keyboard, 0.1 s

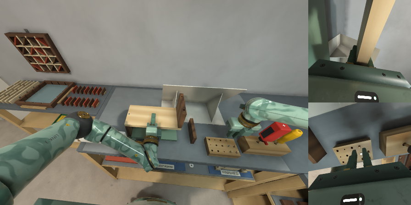R 395 520 272, 0 100 0, 100 0 -9, 17. L -3 475 354, 8 0 100, 2 -100 -1, 18. Base. Head 5 46. Camera 624, 0 72 70, 100 0 0

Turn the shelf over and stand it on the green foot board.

L> d1 f2 x18
